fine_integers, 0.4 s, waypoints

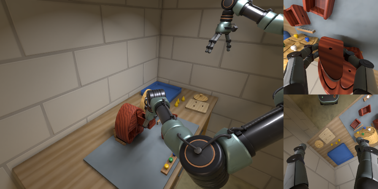R 622 20 1350, 0 0 -100, 0 100 0, 126, tips 0 -75 146, 12 74 147, -12 74 147. L 522 480 1010, 45 -9 -89, -53 77 -35, 54, tips 0 36 145, 12 -36 147, -12 -35 146. Base. Camera -72 736 1520, 83 -29 -47, -32 -95 1
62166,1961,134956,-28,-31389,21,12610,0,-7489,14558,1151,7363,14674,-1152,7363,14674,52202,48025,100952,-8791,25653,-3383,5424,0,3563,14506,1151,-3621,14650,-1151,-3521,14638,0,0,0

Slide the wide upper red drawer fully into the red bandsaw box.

62174,1912,134949,-36,-31400,4,12610,0,-7487,14559,1151,7360,14675,-1151,7361,14675,52712,48339,100896,-8802,25654,-3366,3952,0,948,13789,1152,-1438,14160,-1152,-1344,14138,24,-15,-1
